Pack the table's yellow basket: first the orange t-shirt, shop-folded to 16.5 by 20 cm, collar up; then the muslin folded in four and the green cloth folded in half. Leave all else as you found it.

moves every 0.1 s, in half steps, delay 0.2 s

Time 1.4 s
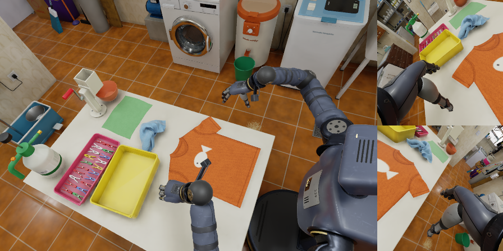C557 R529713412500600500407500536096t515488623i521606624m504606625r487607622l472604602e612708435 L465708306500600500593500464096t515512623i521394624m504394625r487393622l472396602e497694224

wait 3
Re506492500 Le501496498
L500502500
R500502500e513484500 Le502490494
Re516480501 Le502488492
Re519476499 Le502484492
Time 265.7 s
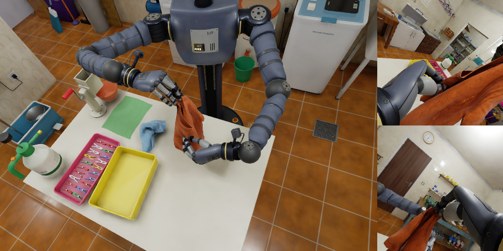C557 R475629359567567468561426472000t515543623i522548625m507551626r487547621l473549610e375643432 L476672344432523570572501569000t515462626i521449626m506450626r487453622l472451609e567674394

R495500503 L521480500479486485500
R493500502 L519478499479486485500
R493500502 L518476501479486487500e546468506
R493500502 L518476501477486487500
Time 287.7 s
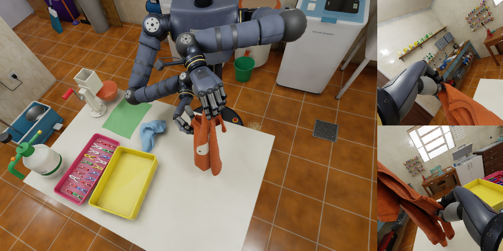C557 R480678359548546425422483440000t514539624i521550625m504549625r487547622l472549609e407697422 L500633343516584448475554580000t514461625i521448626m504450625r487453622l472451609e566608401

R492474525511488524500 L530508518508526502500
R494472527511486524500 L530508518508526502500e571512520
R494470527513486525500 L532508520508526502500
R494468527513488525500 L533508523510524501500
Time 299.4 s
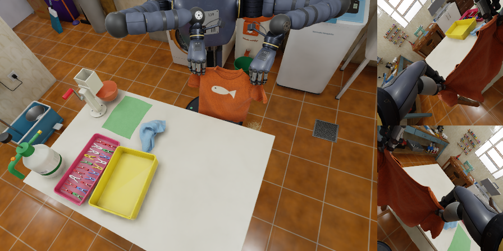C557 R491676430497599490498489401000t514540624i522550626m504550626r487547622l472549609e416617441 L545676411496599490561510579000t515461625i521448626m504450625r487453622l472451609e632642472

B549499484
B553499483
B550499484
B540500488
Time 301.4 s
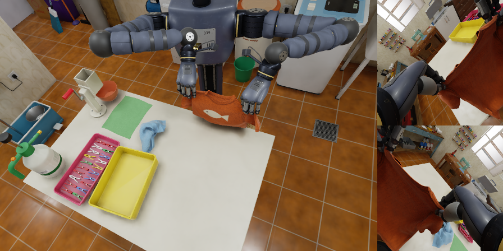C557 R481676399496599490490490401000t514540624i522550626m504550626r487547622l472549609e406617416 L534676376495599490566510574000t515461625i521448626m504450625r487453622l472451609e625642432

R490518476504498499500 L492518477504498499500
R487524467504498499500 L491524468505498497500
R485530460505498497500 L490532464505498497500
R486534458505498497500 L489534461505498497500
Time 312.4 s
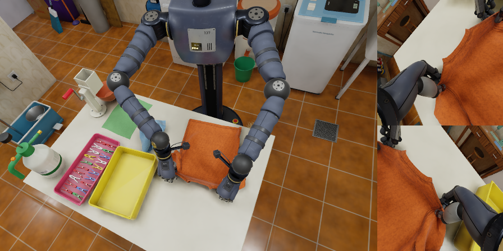C557 R453741339509597522494523403015t515533624i521562626m504563625r487560622l472563609e403662412 L510741318509597523562476575013t515467624i521441625m504438625r487440621l472437609e562668389

Lt499500500m500501500l500498500
Rt500501500i500498500 Lt500499500i500501500
Lt500499500
hold
hold
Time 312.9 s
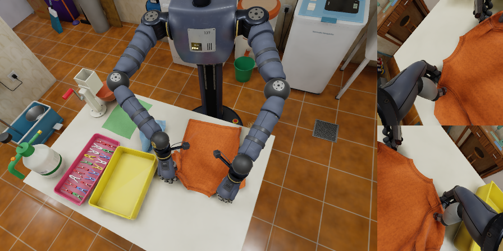C557 R453741339509597522495523403019t515530624i521564625m504564625r487564622l472566609e403662412 L509741318509597523562476575019t515470624i521436625m504436625r487436622l472434609e562668389

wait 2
R499498498 L499498498
R498496493 L498498493
R495492488 L495492488499500502500
R494484486 L492486485
R494476486 L496478484494500500500
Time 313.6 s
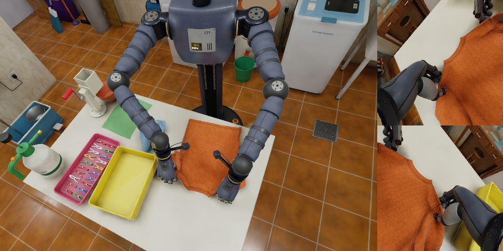C557 R453741337509597522495523403019t515530624i521564625m504564625r487564622l472566609e404662412 L509741317509597523562477575019t515470624i521436625m504436625r487436622l472434609e560668389

R498466493 L503468489487500500500e526476497
R500458500 L511462493485498502500e546470501
R501456502e494472500 L513462498482498503500e550472501
R501458502e494472500 L513466500484498504500
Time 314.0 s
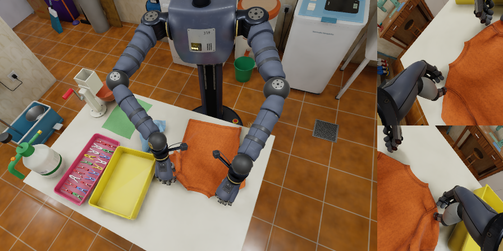C557 R452734335509597522495523403019t515530624i521564625m504564625r487564622l472566609e403659412 L509735314508598515562483576019t515470624i521436625m504436625r487436622l472434609e564664388

R503460505500498500500e491472503 L515468498486498504500
R505464512498496499500e486480504 L517472499491498503500
R507466519496496501500e481480509 L516476501493498502500
R510468524495494503500 L516478503495496503500
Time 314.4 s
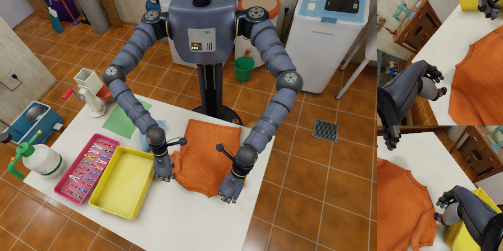C557 R453725337509597522496522403019t515530624i521564625m504564625r487564622l472566609e401653412 L512728313505600505562493579019t515470624i521436625m504436625r487436622l472434609e574659390

R512472529493492502500 L515480505495496503500
R513478533493492504500 L515486507495498503500
R514480536491492503500 L515488505497498503500
R514484536491492502500 L517490507497498503500
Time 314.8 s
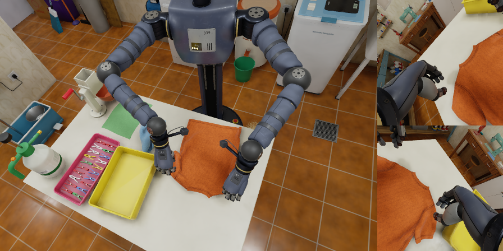C557 R455719342505598517501517401019t515530624i521564625m504564625r487564622l472566609e397649415 L515724314503600501560497580019t515470624i521436625m504436625r487436622l472434609e579657391

R516486536493492502500 L514490508498498501500
R516486538493492504500 L514492508499498502500
R516490538491490503500e484486512 L514494508499496502500
R514492536491490502500 L514496508499496502500
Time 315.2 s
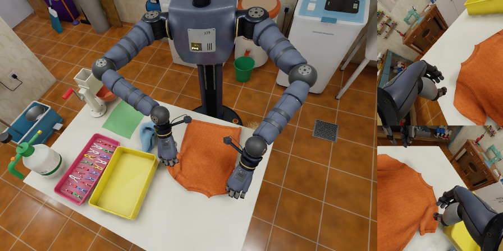C557 R459716350502599511506511401019t515530624i521564625m504564625r487564622l472566609e393647417 L519722315502600500559499581019t515470624i521436625m504436625r487436622l472434609e584656393

R515494534493492502500 L512498508
R510496528495494503500 L508498507
R507498519497496503500 L506500506501498502500
R505498512498498501500
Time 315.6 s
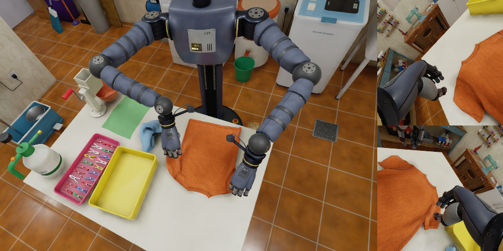C557 R461715357500600505512505401019t515530624i521563625m504564625r487564622l472566609e390646419 L521721317501600499557500582019t515470624i521436625m504436625r487436622l472434609e588656395

L502500501
hold
hold
R509502505 L502500501
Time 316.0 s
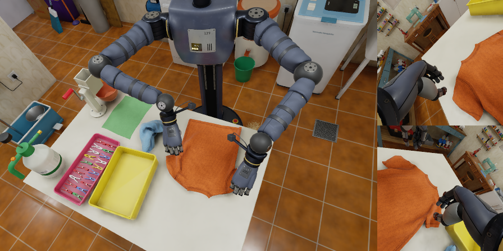C557 R462715358499600504513504401019t515530624i521563625m504564625r487564622l472566609e390646419 L522721317500600500556500583019t515470624i521436625m504436625r487436622l472434609e588656395

R521502513500502500500 L503500503500498500500
R535504521 L507500504500496500500
R544506526500504500500 L509500505500494500500
R555508531498506499500e534504477 L510502507500492500500
R562508536498506499500e546506472 L510504507500490500500
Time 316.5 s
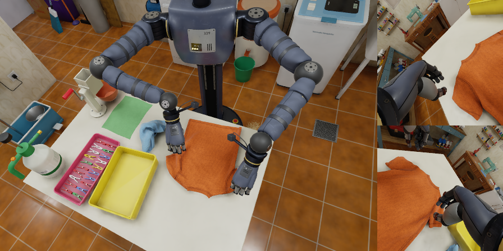C557 R467715361500600504512504401019t515530624i521563625m504564625r487564622l472566609e394647417 L523721318500600500555500584019t515470624i521436625m504436625r487436622l472434609e589656396

R566510537500506500500e553508470 L510504507500492500500
R566512537500506500500e552512472 L508506509500492500500
R565512534498506499500e557512471 L508506507500492500500
R565512534498506499500 L508508507501492498500
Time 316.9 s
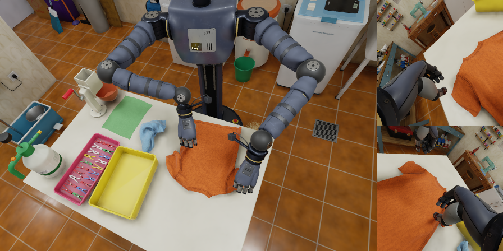C557 R481717369500600503507503400019t515530624i521563625m504564625r487564622l472566609e404648410 L525722319500600500549500587019t515470624i521436625m504436625r487436622l472434609e591655397

R565510534500506500500 L508506509501492498500
R567512533500506500500 L505508510500492500500
R567512533500506500500 L505508510500494500500
R567512533498508499500 L508510509500494500500
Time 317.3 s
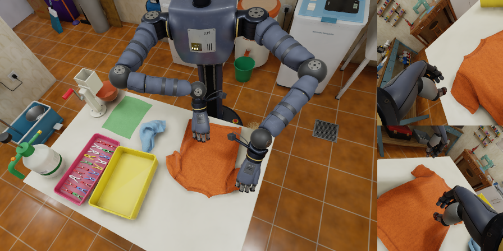C557 R495720376500600502502502400019t515530624i521563625m504564625r487564622l472566609e417652405 L527724321500600500544500590019t515470624i521436625m504436625r487436622l472434609e593655398

R566512530498508499500e574516489 L508512509500492500500
R566514530498508499500 L505512510500492500500
R567516529500506500500e573538499 L503514509500494500500
R567518529500506500500e567566508 L503518509500496500500
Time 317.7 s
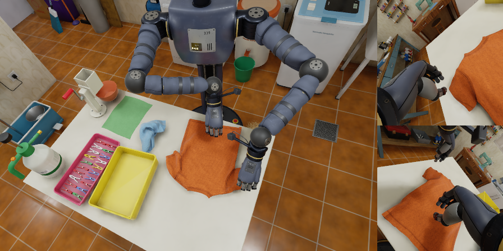C557 R509723382500600501497501400019t515530624i521563625m504564625r487564622l472566609e433656403 L528726323500600500539500592019t515470624i521436625m504436625r487436622l472434609e594656398

R565522528e564578515 L503520505500496500500
R561530527498504499500e558580522 L501524502
R554542523e552580528 L501532502
R545550518e542580534 L499538502
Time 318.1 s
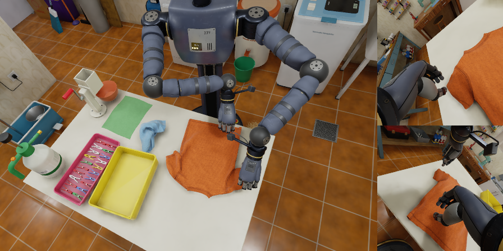C557 R524727388500600501493501400019t515530624i521563625m504564625r487564622l472566609e447671406 L529730324500600500536500593019t515470624i521436625m504436625r487436622l472434609e595658399

R528556513e523572534 L500542500
R511554505e510558530 L500544500
R502544501e501544523 L498536499
R499530502e499530516 L498528501
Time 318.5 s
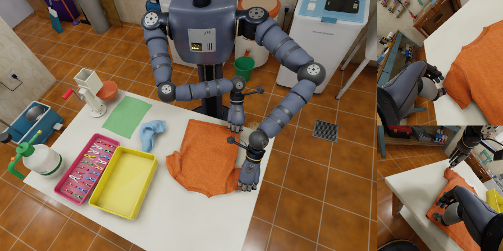C557 R532738392500600501492501400019t515530624i521563625m504564625r487564622l472566609e453687413 L529738324500600500536500593019t515470624i521436625m504436625r487436622l472434609e593662399

R499514502e500516508 L500514500
R500504500
hold
hold
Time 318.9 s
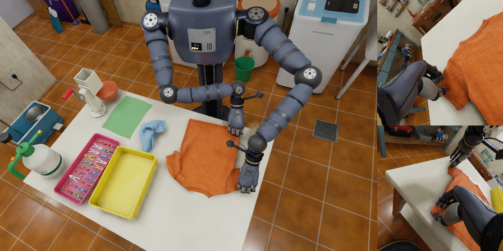C557 R532744392500600500492500400019t515530624i521563625m504564625r487564622l472566609e453691415 L529743324500600500536500593019t515470624i521436625m504436625r487436622l472434609e592664398

Rt500504500i500496500m500496500r500495500l500496500 Lt500496500i500503500m500504500r500504500l500504500
R499502502t500505500i500495500m500495500 L500504500i500504500m500505500r500505500l500505500
R499504502i500495500m500495500r500494500l500496500 L499506502t500496500i500504500m500505500r500505500l500505500
R500504500t500505500i500495500m500495500r500494500l500496500 Lt500496500i500504500m500505500r500505500l500505500
Rt500505500i500495500m500495500r500494500l500496500 Lt500496500i500504500m500505500r500505500l500505500
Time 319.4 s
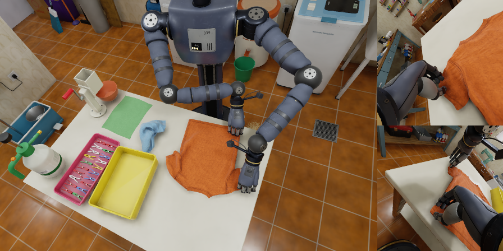C557 R532744392500600500492500400012t515533625i521560625m504560625r487560622l472562609e453691415 L529744324500600500536500593013t515467624i521439625m504440625r487440622l472437609e592664398

Rt500505500i500494500m500495500r500494500l500496500 L501504498t500496500i500505500m500505500r500505500l501505500
Rt500506500i500494500m500495500r500494500l500496500 Lt500496500i500505500m500506500r500505500l501506500
Rt500506500i500494500m500494500r500494500l500496500 L500504500t500495500i500505500m500506500r500505500l500506500
Rt500507499i500493498m500494499r500495499l501495500 Lt500495500i500506500m500506500r500506500l500505500
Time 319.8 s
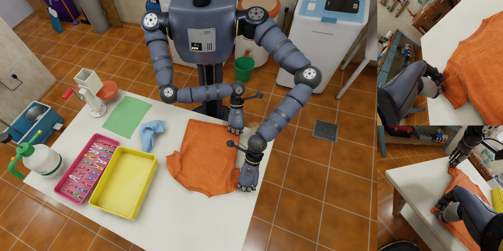C557 R532744392501600500492500400002t515537625i521555626m504555626r487553622l472558609e453691415 L529744325500600500536500593004t515464624i521443625m504446626r487446622l472443609e592665398

Rt500508499m500494499l501495500 Lt500493499i500506499m500506499r500505500l500505500
R500502500t500510497i500494498m500497499l501494500 Lt500497499i500508498
Rt502524491i499490496m501494497l500496500 Lt501488497i499507498m501505498
R500504500t504537482i498484492m501490494 Lt503475490i498513495m501508495
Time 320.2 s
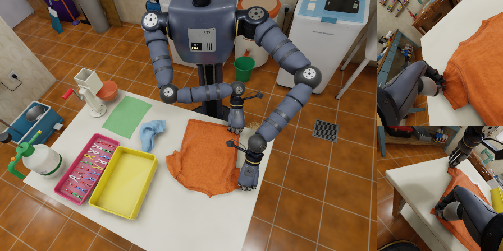C557 R532744392501600500492500400000t515539626i521547624m503550626r487547621l473552609e453691415 L529744325500600500536500593000t515463626i522447626m503449627r487452622l472450610e592665398

Rt505539480i497482491m501489494 Lt505463482i498519491m501512493
Lt505460480i498521490m501513493
hold
hold
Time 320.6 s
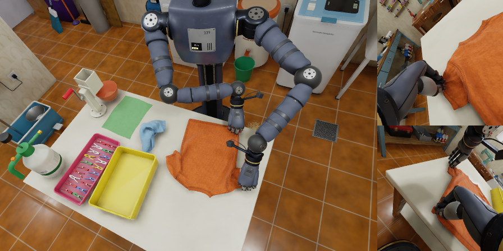C557 R532744392501600500492500400000t513543625i521546624m501550626r487547621l472549609e453691415 L529744325500600500536500593000t514462625i520447626m502450627r487453622l472451609e592665398

hold
Lm498514492
R498500499 L498502499501500498500
R498494499499500498500e493508504 L498492499499500496500
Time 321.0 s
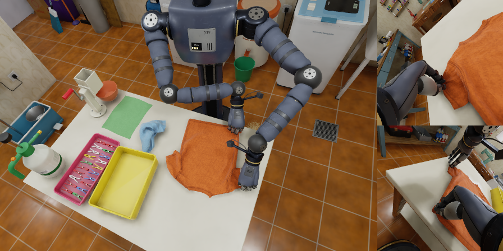C557 R532744392500600500492500400000t513543625i522546624m501551626r487547621l472549609e453691415 L529744325500600500536500593000t515462625i521447626m507449627r487453622l472451609e592665398

R498488499500500494500e488514507 L498480501498500493500
R498484501498500491500e483516507 L493472502497500491500i498522490
R495484503498500491500e482512505 L491468503497500489500
R493482502497500491500 L487466502497500489500
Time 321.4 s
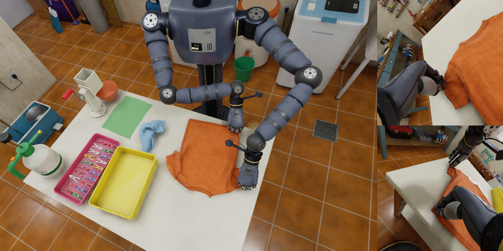C557 R532742392504600500492500400000t513544624i522546624m501551626r487547621l472549609e451693416 L529740325505600499536500593000t515461625i521447626m503450627r487453622l472451609e592663398

R491480502497500491500 L484466504497500489500t505461480
R489480501497500491500 L480464504497500489500
R489480503497500489500 L473464506498500487500
R484482504497500489500 L469464507498500487500
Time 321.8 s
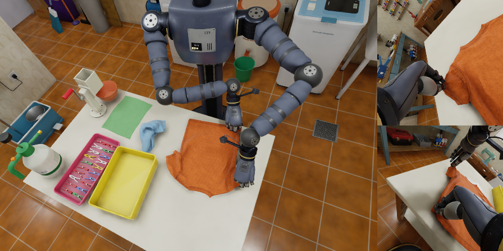C557 R531738392511599497492498400000t513544624i522546624m501551626r487547621l472549609e446694416 L526733325513599496536499593000t514461625i521447626m503450627r487453622l472451609e589659396

R482482505497500489500 L464468510496500486500
R482484505498500487500 L461470511496500484500
R480486504498500487500 L457474512496500484500
R477488506497500489500 L453478511496500484500e451482481
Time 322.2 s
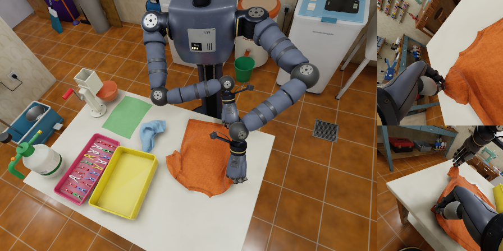C557 R527734393520598495492497400000t513544624i522546624m501551626r487547621l472549609e439695416 L519726327524597494535497594000t515461625i521447626m503450627r487453622l472451609e583655393

R482490505497500491500 L460484509498500487500e455484482
Re484502499 L479492506e476490491
R498500501501500498500
hold
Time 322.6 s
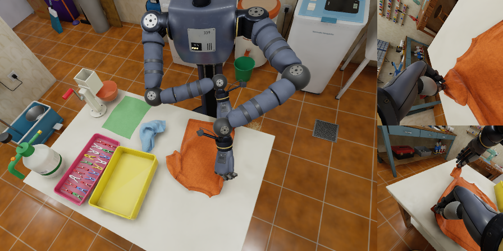C557 R524732394527596493492495400000t513544624i522546624m501551626r487547621l472549609e433696417 L511723329532594492535496594000t515461625i521447626m503450627r487453622l472451609e575653390

hold
hold
R498498499
R498498499 L496500499
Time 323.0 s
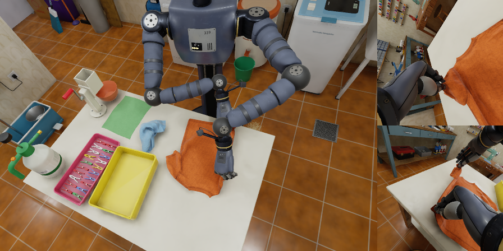C557 R524732394527596494492496400000t513544624i522546624m501551626r487547621l472549609e433696417 L512722329532594492535496594000t515461625i521447626m503450627r487453622l472451609e575652390

hold
L498500501
hold
hold
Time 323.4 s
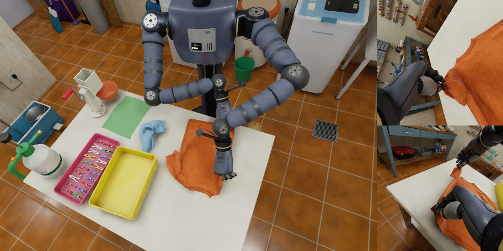C557 R524731394527596494492496400000t513544624i522546624m501551626r487547621l472549609e433695417 L511722329532594492535496594000t515461625i521447626m503450627r487453622l472451609e575653390

hold
R490496505497500495500 L479494506498500493500
R479494508497500489500 L459488513495500488500
R472496508496500484500 L443492514494500486500
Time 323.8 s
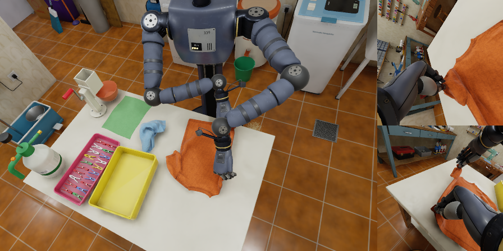C557 R524731394528596493492495400000t513544624i522546624m501551626r487547621l472549609e431696417 L510722330533594492535496594000t515461625i521447626m503450627r487453622l472451609e573652389

R471498506496500484500m504488494 L442500514494500484500
R475502507496500486500 L445510515497500482500
R479504506497500489500 L452514513496500484500
R482506505497500489500 L457520512496500484500e432510498
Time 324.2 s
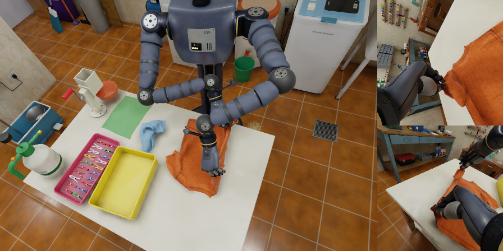C557 R518731396538592490491493401000t515544625i522548625m506553627r487547621l472549609e422698421 L498722332544589488534495594000t515461625i521447626m503450627r487453622l472451609e559653386

R480508504498500487500e461504518 L459524513494500484500e433510501
R479512506498500487500e464510516 L459528511496500486500e436514504
R482512505497500489500e468512517 L464530510496500486500
R487512502497500489500e473508521 L471530506496500486500
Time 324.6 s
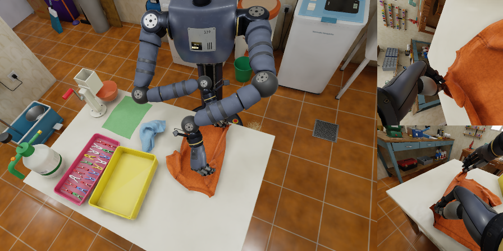C557 R514732397547588489490492401000t516544625i523549625m508553628r487547621l472549609e414700425 L490727335554583486534494594000t515461625i521447626m503450627r487453622l472451609e545656387

R491514503497500489500 L477534508498500487500
R493514504497500489500 L482532505497502489500
R493514502497500491500 L484530504497502491500e467534511
R493514502498500491500 L489530503497500491500e473538513
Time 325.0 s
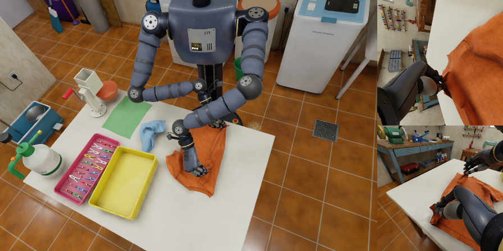C557 R512735397554583487490491401000t516544625i523549625m508553628r487547621l472549609e408702430 L484733336562577484533493594000t515461625i521447626m503450627r487453622l472451609e534661389

R496512501498500491500 L493530502497500491500e473536513
R498510501498500493500 L496526501497500491500e481532513
R498510501498500493500 L497522503498500493500e482530511
L499512502499500496500
